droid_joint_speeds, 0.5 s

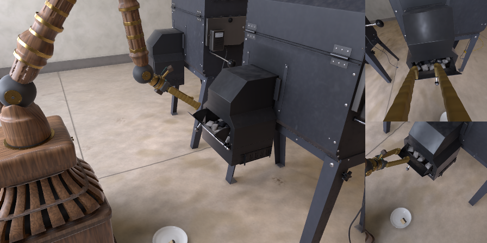R joints 15 32 140 -11 -45 2, 789 -157 775, 79 -7 -60, -9 -100 0, 60. Camera 52 -1346 1394, 44 77 -46, 87 -50 0

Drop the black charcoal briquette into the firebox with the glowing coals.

done
